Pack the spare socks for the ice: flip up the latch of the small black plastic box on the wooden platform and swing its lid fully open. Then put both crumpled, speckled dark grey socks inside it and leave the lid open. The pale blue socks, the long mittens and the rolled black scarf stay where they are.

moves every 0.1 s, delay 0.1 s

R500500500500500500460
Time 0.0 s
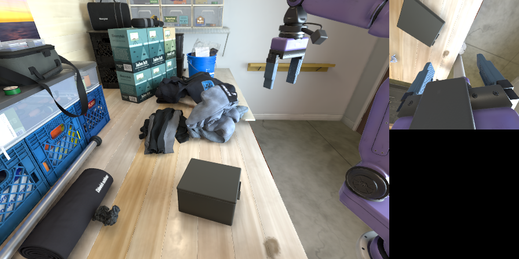C531 R566546394500600500586500550094e601509339

R497513496501497501460
R491532491502492503460
R488544487503489504467
R488547486503488504500
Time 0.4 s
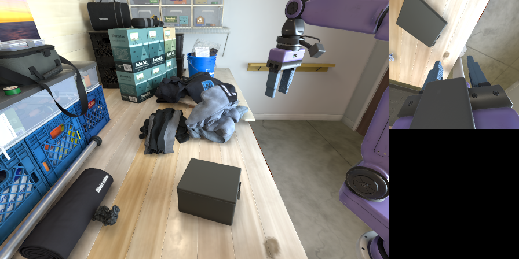C531 R563558390496600503581502559049e604509334

R488546486503487504500
R488546486504487504500
R488547487504488505500
R489548488503488505500
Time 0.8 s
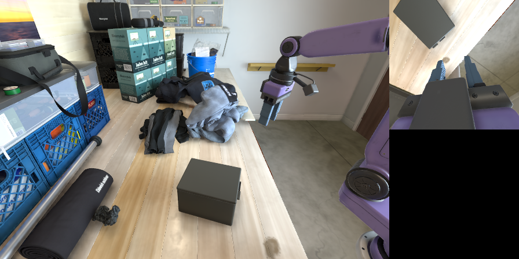C531 R558579384489599507568503573043e606509329

R490548489503488504500
R491548490503488504500
R491548491503488504500
R492548492503488504500
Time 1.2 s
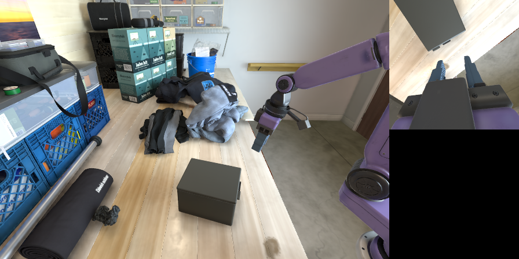C531 R554601380482598508553503585043e603509333

R492548493503488505500
R492548494503488505500
R494540495503490504500
R497528497503494503500
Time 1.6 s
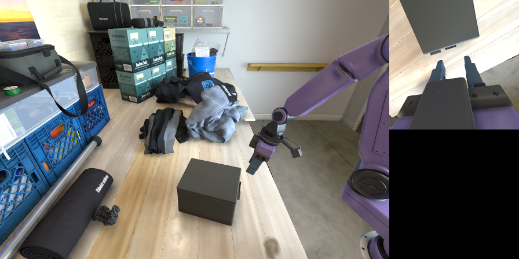C531 R551621377474596508538502593043e594511345

R498520498502495502500
R498518498501495502500
R497518498501495502500
R498515498501496501500
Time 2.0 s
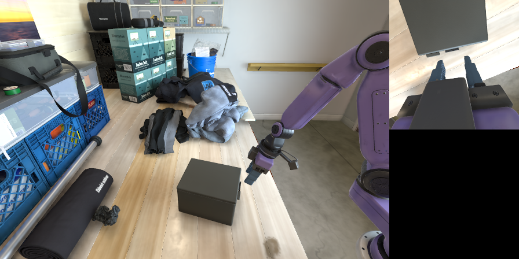C531 R550630376471595509531501595043e591516352

hold
R499501499
hold
hold
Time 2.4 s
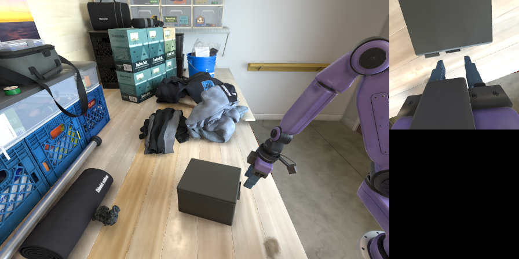C531 R550632375471595509529500596043e591517352

R498507501500500501500
R497514501
R497517501
R496517501501500501500
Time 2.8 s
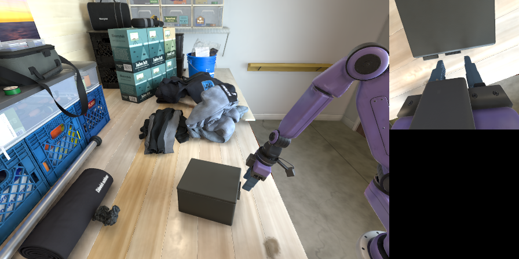C531 R548637376470595509529500596043e590522354

R496516500
R496514500
R496511501
R496509502
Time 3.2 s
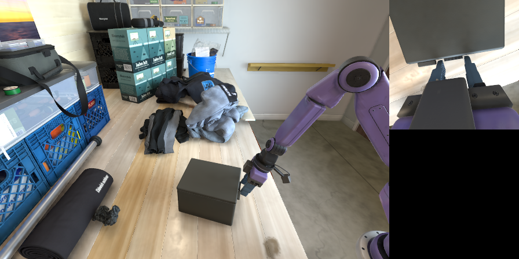C531 R547643376469595510529500596043e589528355

hold
hold
R500500500
R500500500500500500460
R500500500500500500460
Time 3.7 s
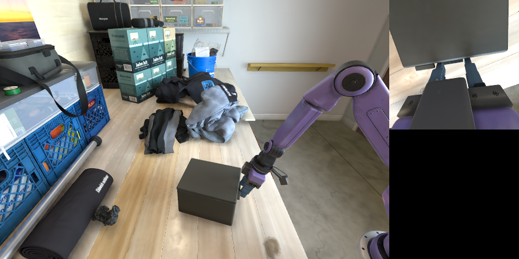C531 R546644376469595510529500596043e589530355

R500500500500500500460
hold
R500500500500500500465
hold
R500500501499500499500
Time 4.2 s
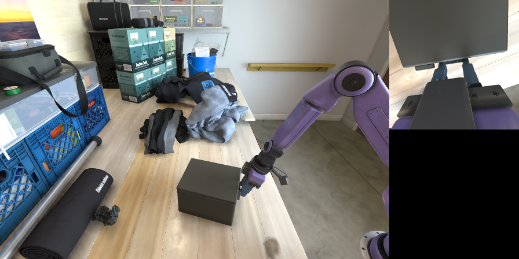C531 R546644376469595510529500596035e589530355

R501499501498500496500
R501499500498500494500
R501499499498500494500
R501499499498500494500
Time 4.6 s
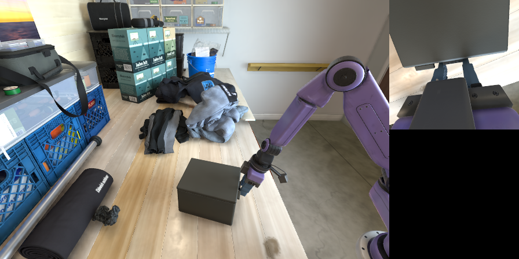C531 R546644376475597508529500596035e581526358

R501499499498500494500
R500499499498500495500
R500499500498500495500
R500499500498500495500
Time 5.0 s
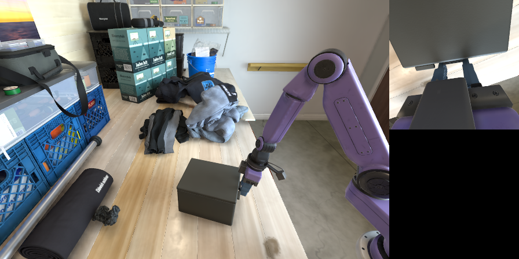C531 R547644376483598505529500596035e572523360

R500499499498500495500
R501499499498500494500
R501499499498500493500
R501498500496500490500
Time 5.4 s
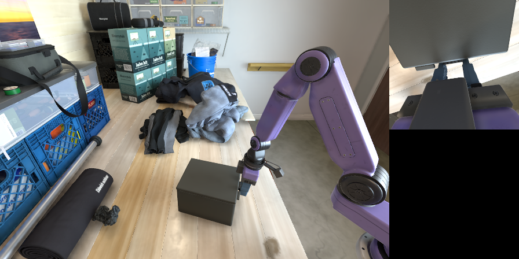C531 R547643376492600502529500596035e566523358

R502497500495500486500
R503496500494500483500
R503496500494500482500
R502496500494500483500
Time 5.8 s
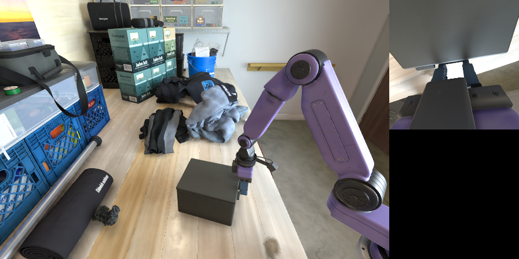C531 R548642375515599495529500596035e559526357

R502496499495500483500
R501496499495500482500
R501496500494500482500
R501496500495500483500
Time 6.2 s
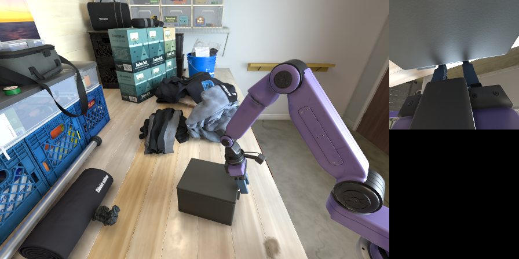C531 R549640375541590487530500595035e551533359

R501496499495500483500
R500496499495499482500
R500496500495499482500
R500495500495499482500
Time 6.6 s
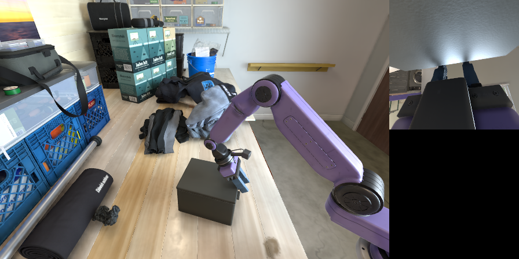C531 R549639375563575480530500596035e543542361

R500495500494500481510
R500497499495500484507
hold
hold
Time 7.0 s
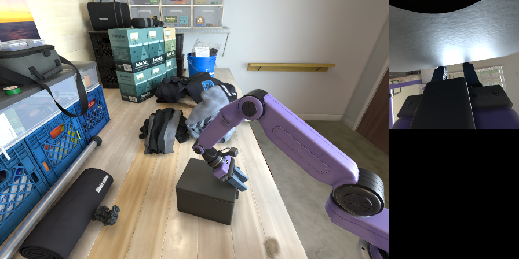C531 R549637375576560476530500595045e538551362

hold
hold
hold
hold
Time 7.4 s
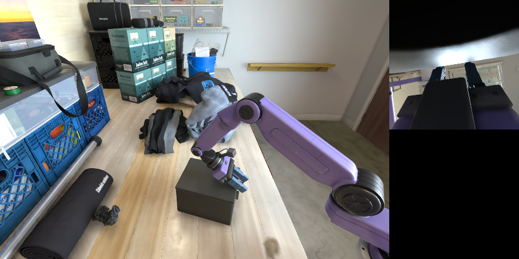C531 R549637375578558476530500596042e538551362

R500490500502500507500
R499481500505500514500
R496484496506500517500
R494492491505500517500
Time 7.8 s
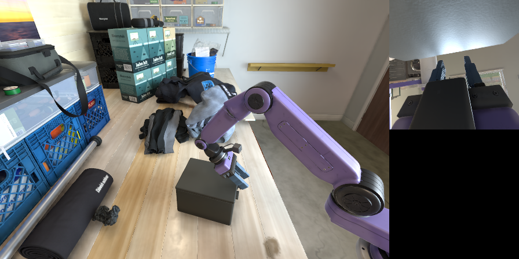C531 R548631375567572480529500596042e544539359

R492498486505500517500
R491500483505500517500
R489502482505500517500
R489504483505500517500
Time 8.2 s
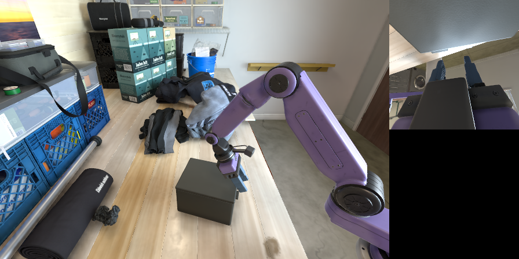C531 R544631368546588486529500596042e551528351

R492506487505500517500
R495508492505500517500
R497510497505500517500
R499512500505500517500
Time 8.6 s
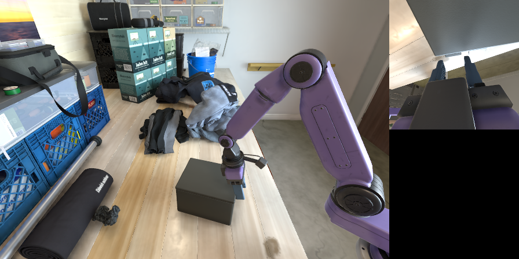C531 R542635364521597494529500596042e557521346

R499512500505501517500
R498511501505500516500
R499506501503500510500
hold
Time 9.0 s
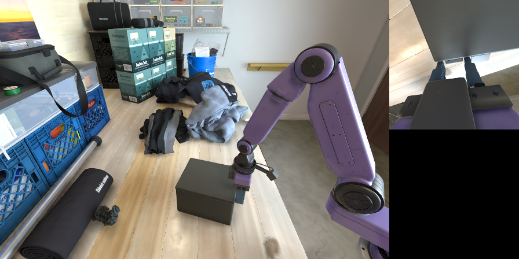C531 R541639364500600500530500596042e561520347

R500500500
R500500501500500500497
hold
hold
hold
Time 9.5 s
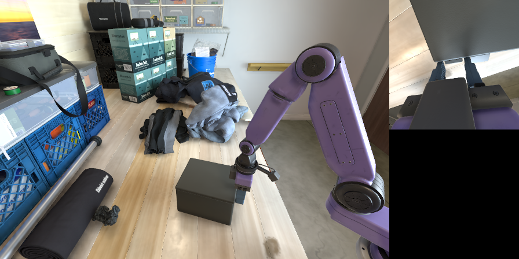C531 R541639364500600500530500595042e562520347

hold
R500500499500500500497
hold
R500500500500500500497
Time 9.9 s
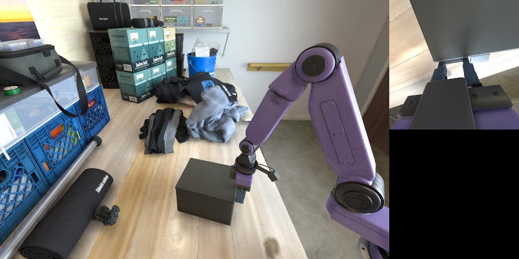C531 R541639364500600500530500595036e562520347

hold
hold
R500499500
R499491500
R498480501
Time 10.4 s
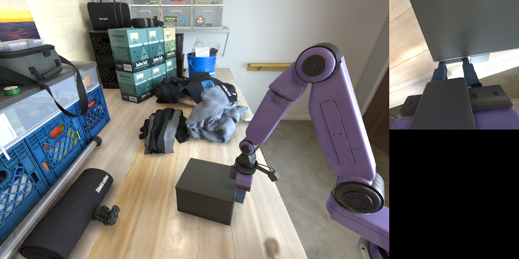C531 R541638364500600500530500595036e563519346

R495468502
R492459503
R486453504
R481451506
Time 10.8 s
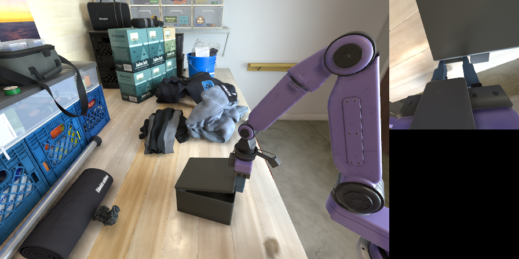C531 R538620365500600500530500595036e572513337

R476453507
R471455509
R466459510
R462463512
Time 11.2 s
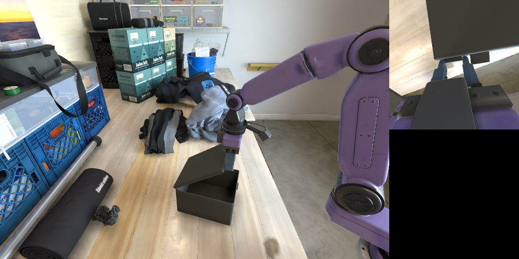C531 R526600369500600500530500595036e574512334

R458468513501500504500
R455472514502500506500
R452477515502500507500
R450482515502500507500
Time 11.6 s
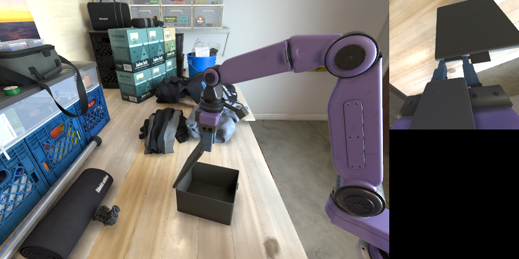C531 R507588375494600502530500595036e564515337

R449488516503500507500
R448493517502500507500
R449498516502500507500
R452503515502500507500
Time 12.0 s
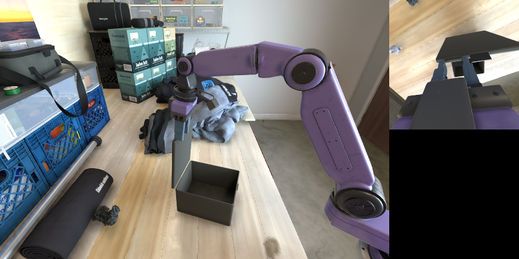C531 R484584381485599504530500595036e550525343

R457506514502500506500
R464507512502500505500
R473507509502500504500
R481507507502500504506
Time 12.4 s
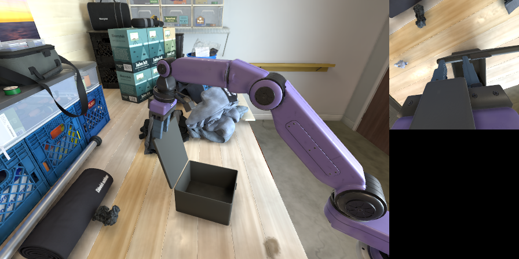C531 R469587386480598506530500595036e538537348

R490505504
hold
hold
hold
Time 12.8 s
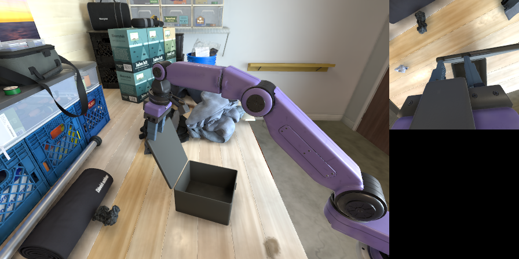C531 R467588387478597507530500595042e537539348

hold
hold
R496486490500499501540
R491474477500499503540
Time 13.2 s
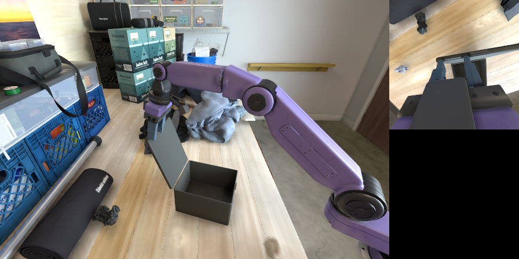C531 R466586386477597507530500596042e537538348

R480481465501500504540
R472496459502500504540
R468507456502499505528
R469515460502500506500
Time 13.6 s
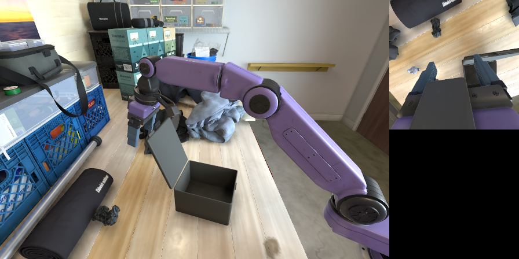C531 R455582369470595509529500596082e534535338

R473529469503503508500
R478541479504506510500
R483548488505507511500
R486551491505507510500
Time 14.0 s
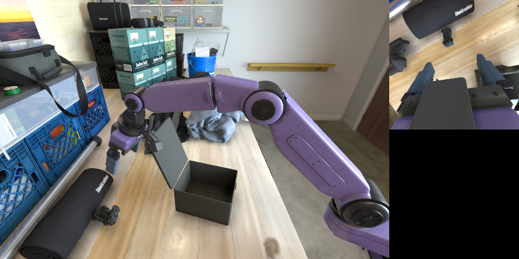C531 R445598358459589517536499593093e532534330

R488552493505506509500
R488550494505506509500
R489545495504506509500
R490539495503505508500
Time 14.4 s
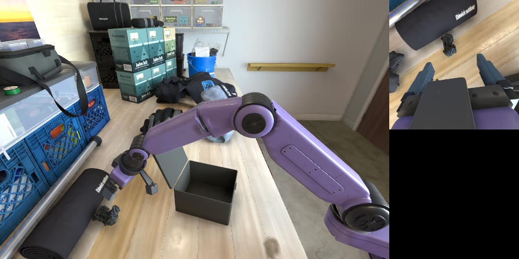C531 R440620355449581528545497589093e526540326

R491534496503504507500
R492528496502504506500
R494523496502503504500e488518484
R495520498502503504500e491519484
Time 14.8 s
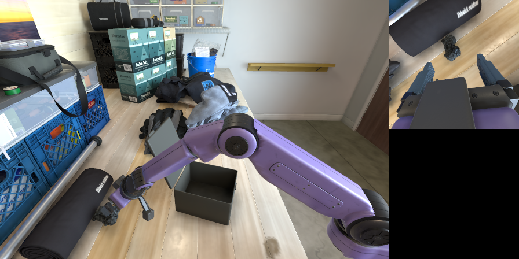C531 R436633354444576533550499587093e519548320

R495521497502503504500e492520488
R495521499502503504500e492519494
R495521498502503504500e492519496
R494521498502503504500e492520496
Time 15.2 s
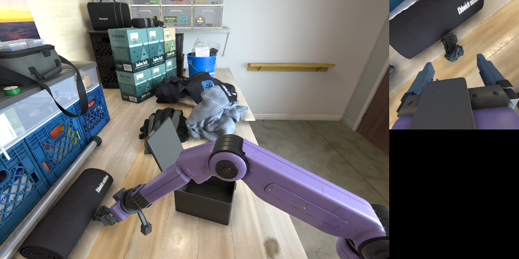C531 R434643352441572538553499585093e516557317

R494522497502503505500e492521496
R494521497502503505500e493521497
R496513497e495513498
hold
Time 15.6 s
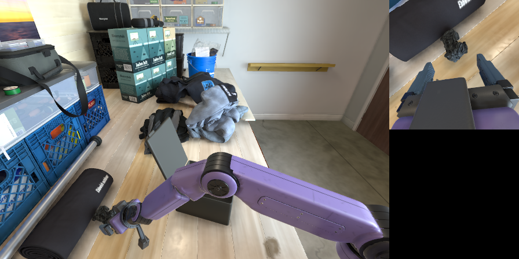C531 R432651351439567542556500583093e513565315

hold
R500500500
R499501501
R489507509501500501500
R479514518502500502500
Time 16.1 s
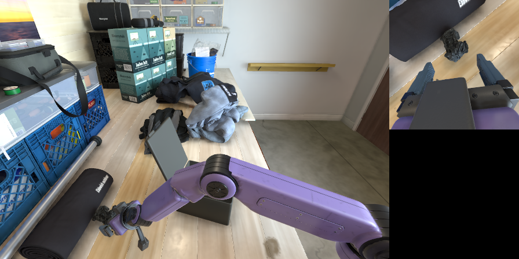C531 R431652352439567542556500583093e512568316

R477518520501500502500
R480517516
R484515511
R487512508
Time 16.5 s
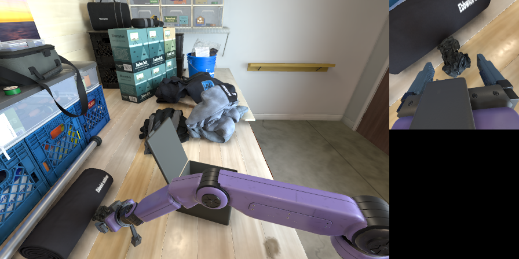C531 R422659359437565543557500582093e511585322

R489510507501500500500
R491509507
R495506503
hold
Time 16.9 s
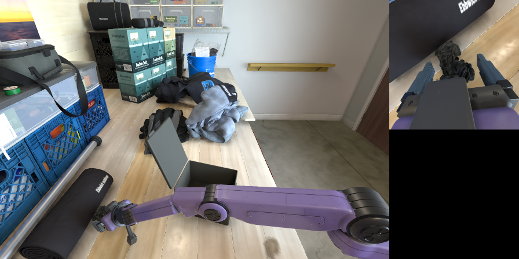C531 R418663362438565543557500582093e514599323

hold
R500499500499500500492
R500500500
hold
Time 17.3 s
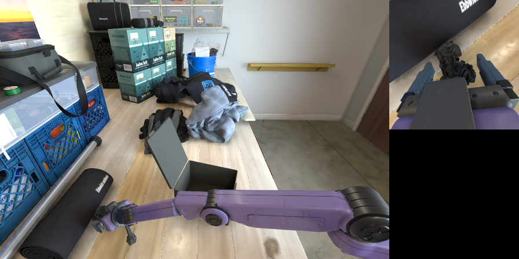C531 R418663362438565543557500582093e514599324

hold
R500500499500500500492
hold
R500500500500500500492
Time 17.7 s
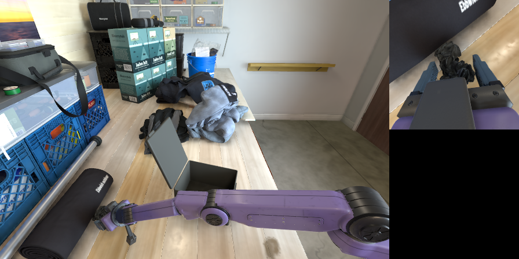C531 R418664362438565543557500582077e514599324

hold
R500500500500500500492
hold
R499500499501499500492
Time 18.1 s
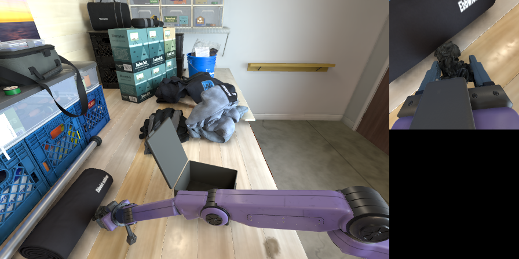C531 R418664362438565543557500582063e514599324

hold
R499499499
R501499499501500500500
R504498499501500500492
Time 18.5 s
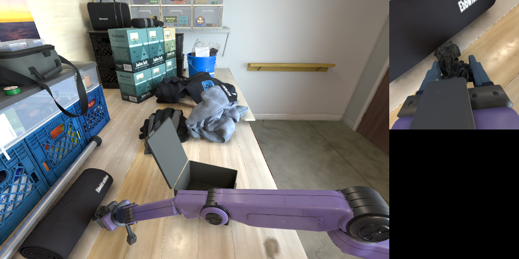C531 R418664362437565543557500582061e513598324

R507497499
R509497499
R511497500
R511497500502503497492
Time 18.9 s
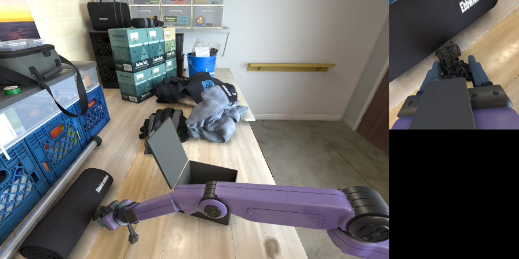C531 R419663362435564540555503584059e513592325

R512497500
R513496500
R514496501e499482502
R501499500500500500500
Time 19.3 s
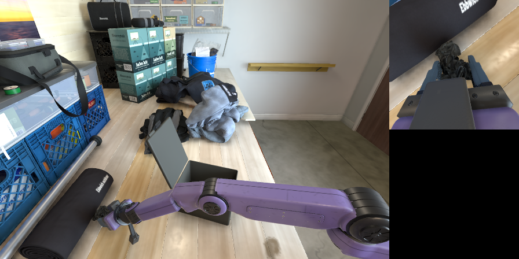C531 R419662361434563540555503584058e513590325

hold
hold
hold
hold
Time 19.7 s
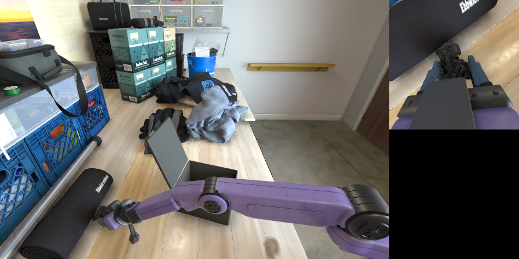C531 R419662361434563539554504584058e513591326

hold
R501497500
R501494500
R501491500
R501487500
R500482501502502499492
